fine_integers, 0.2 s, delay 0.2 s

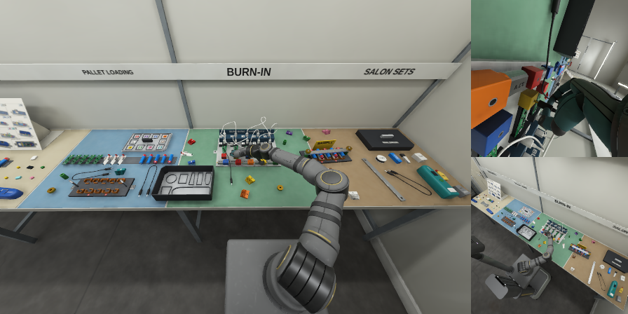R 641 159 56, 81 28 -52, -34 94 -2, 2, tips 15 28 90, 15 47 91, 6 38 52. Base. Head 0 48. Camera 18 158 698, 67 0 -74, 0 -100 0
64106,15937,5557,-3786,20879,1848,206,1503,2819,8991,1545,4744,9103,575,3827,5220,0,0,0,0,8392

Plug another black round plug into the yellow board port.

64134,15897,4785,-3793,20898,1837,31,1640,3949,8473,1750,3554,8428,577,3830,5212,-3,-2,1,-6,8393
